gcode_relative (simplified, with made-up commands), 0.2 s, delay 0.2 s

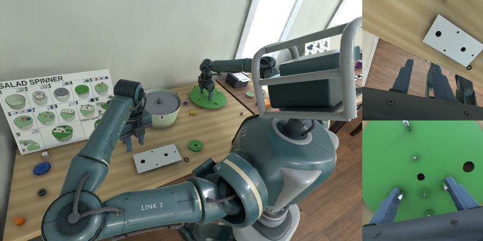R 574 -331 34, -5 -21 -98, -98 19 0, 77. L 360 292 201, -1 1 -100, 0 -100 -1, 33. Base. Camera -19 471 695, 52 -52 -68, -65 -75 9

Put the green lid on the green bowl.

T1 G91 G1 X2.0 Y12.1 Z28.5 A0.1 B0.0 C7.0 S67.5
